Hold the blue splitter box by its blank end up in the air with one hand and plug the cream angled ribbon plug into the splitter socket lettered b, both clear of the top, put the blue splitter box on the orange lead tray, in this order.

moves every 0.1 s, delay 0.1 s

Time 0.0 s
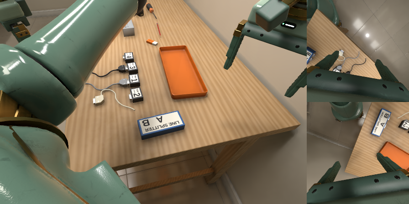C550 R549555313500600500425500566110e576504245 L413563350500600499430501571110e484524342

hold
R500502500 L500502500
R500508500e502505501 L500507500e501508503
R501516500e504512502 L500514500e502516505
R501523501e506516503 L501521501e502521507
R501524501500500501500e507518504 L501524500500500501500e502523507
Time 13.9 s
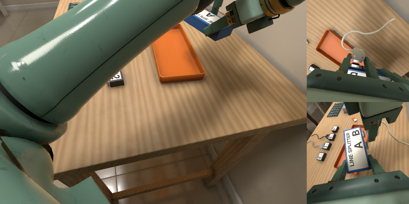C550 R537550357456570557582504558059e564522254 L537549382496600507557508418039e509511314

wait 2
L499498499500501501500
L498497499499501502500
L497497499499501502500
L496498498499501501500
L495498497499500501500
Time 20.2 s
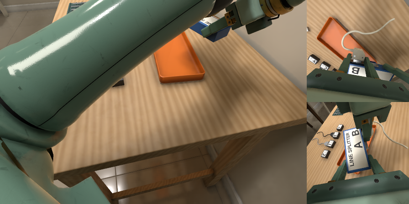C550 R535550355452569554578506562060e564523254 L530548378491600504562508422039e512510309

L506499502500505500500
L506499502500505499500
L505500502501505499500
L503499500
L501499499
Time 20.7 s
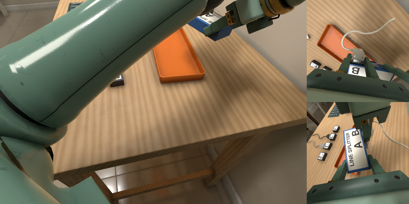C550 R537550356455569556581505558060e564522253 L533549380493600506557509418039e511510311

hold
hold
L500499499500501500510
L500499499500501500506
hold
hold
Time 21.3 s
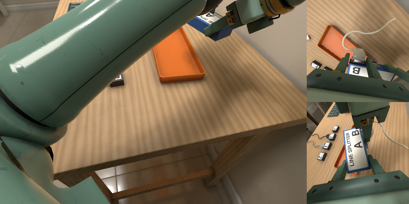C550 R537550356456570556581505558060e564522254 L533549380493600506557509418045e511510311

L500497499
L500493499
L500488498
R499500499 L500482499
R497501499500501500500 L497478500
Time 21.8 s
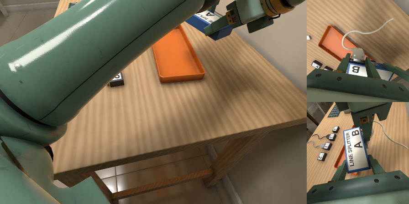C550 R537550356456569557581505558060e565522253 L533546380492600506556509418044e510509312

R493502499500502500500 L491478501499500499500
R490503498500503499500 L483481504
R488505498500504499500 L476484506499499498500
R486506498500505499500 L471487507499499498500
R484507498500506499500 L469489507499499499500
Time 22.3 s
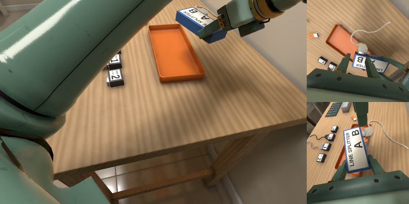C550 R533553356460571559585504553059e567522253 L525535382495600504557506418045e504502315

R483507497500506498500 L468489507499499499500
R483507497500505498500 L468490508499499498500
R483507498499505499500 L468489508499500498500
R483507498499506499500 L468490508499500499500
R484507497500505498500 L470490507499499499500
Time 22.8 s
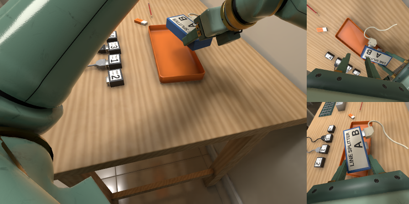C550 R524558355469573561590502543059e564520253 L508530387498600502558503419045e497497318

R487505497500504499500 L473491506499499499500
R490503498500503499500 L479493504
R493503498500502499500e494494502 L486495503500500499500
R496501499500502500500 L492497501
hold
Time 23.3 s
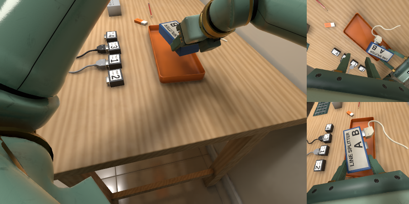C550 R518561354475574563593501537059e562518254 L496527390500600500559500419045e492495320

hold
hold
hold
hold
hold
R499504499
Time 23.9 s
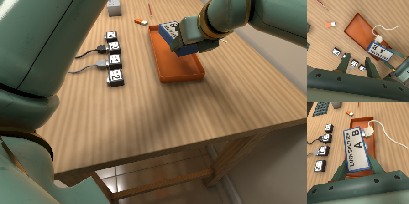C550 R518561354475574563593501536059e561518254 L496527390500600500559500419045e492495320

R499510499500500499500
R499517499
R499521500500500499500
R499523500
R500521499
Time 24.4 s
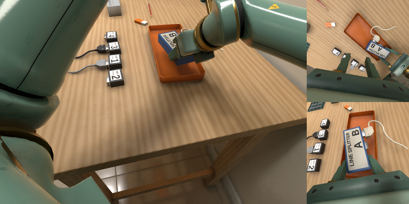C550 R518571355476575562593500536059e561523255 L496527390500600500559500419045e492495320

R500517499500500500500
R500513499
R499511499
R500508499
R500505499
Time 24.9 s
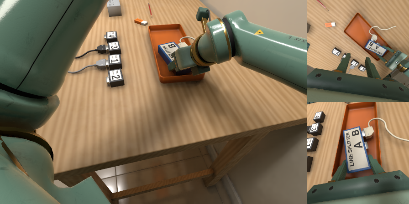C550 R518579355476575562593500536059e561527255 L496527390500600500559500419045e492495320

R500503499
hold
hold
hold
R499500500499500500510
R499500500499500500508
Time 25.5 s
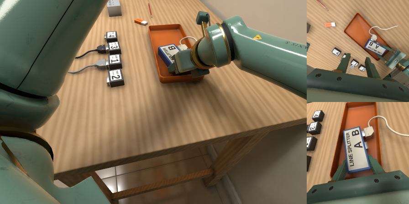C550 R518580355476575562593500536059e561528255 L496527390500600500559500419045e492495321

hold
R500499499
R500498499
R500495499
R500491499
R500486499
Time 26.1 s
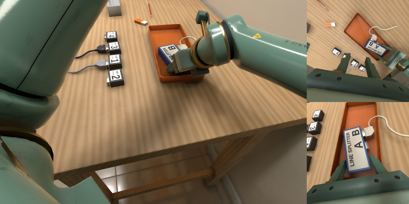C550 R518579354476575562593500536067e561527255 L496527390500600500559500419045e492495320

R500481499
R501474497
R503470493
R506467489
R509466485
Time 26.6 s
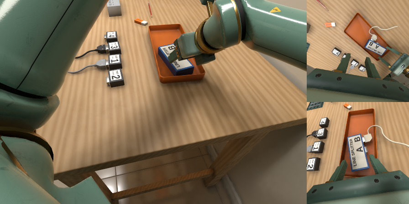C550 R519566352476575562593500536067e564518253 L496527390500600500559500419045e492495320

R509468483
R509473484
R506481488
R504488493
R502494497 L499499500
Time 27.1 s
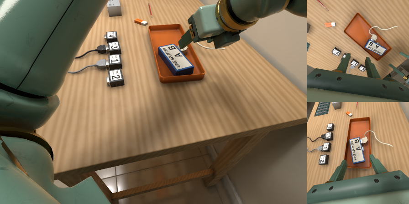C550 R523552345476575562593500536067e571510247 L496527390500600500559500419045e492495321

R500498498
hold
hold
hold
hold
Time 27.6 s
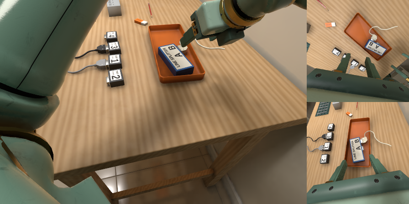C550 R524551345476575561593500536067e571509247 L496527390500600500559500419045e492495321

hold
hold
hold
hold
hold
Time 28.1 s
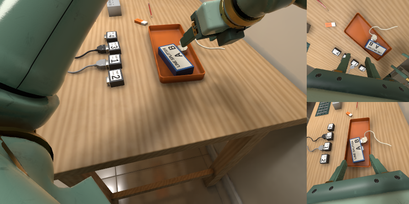C550 R524551345476575561593500536067e571509247 L496527390500600500559500419045e492495321

done
